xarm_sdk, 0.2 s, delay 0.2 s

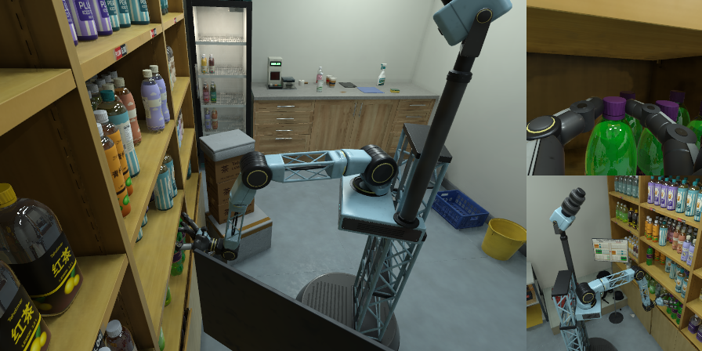R 898 251 869, 96 17 22, 18 -98 0, 23, tips 0 -24 175, 30 124 158, 0 22 177, -30 124 157. Base. Camera 274 1145 1832, 19 -83 -52, -97 -24 3
arm.set_servo_cartesian([898.3, 251.3, 869.2, -0.6, -77.5, -169.1])
arm.set_gripper_position(129)
arm.move_thumb(0.0, -24.5, 175.3)
arm.move_index(30.3, 124.1, 157.5)
arm.move_middle(0.0, 22.0, 177.5)
arm.move_ring(-30.3, 124.0, 157.2)
base.move(0.0, 0.0, 0.0)

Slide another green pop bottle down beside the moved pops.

arm.set_servo_cartesian([899.3, 251.8, 861.6, -0.5, -77.7, -169.2])
arm.set_gripper_position(48)
arm.move_thumb(0.0, -0.8, 164.7)
arm.move_index(30.3, 124.6, 157.6)
arm.move_middle(0.0, -15.4, 158.7)
arm.move_ring(-30.3, 124.2, 157.0)
